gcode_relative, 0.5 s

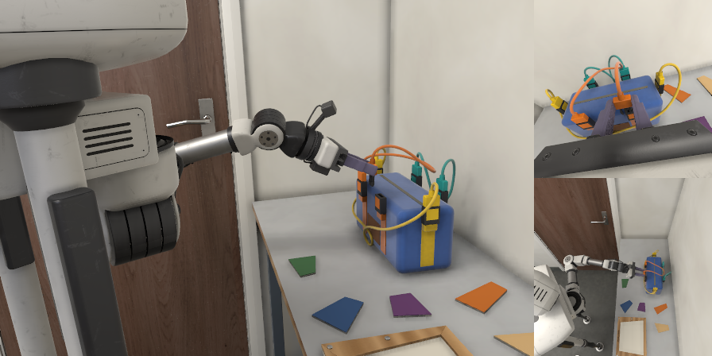R 750 -15 212, 74 -51 -43, -57 -82 -1, 29. Base. Camera 1 -567 467, 62 73 -28, 75 -66 -6

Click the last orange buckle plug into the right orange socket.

G91 G1 X2.4 Y-9.4 Z-5.3 A-0.7 B-0.5 C0.1 S0.0
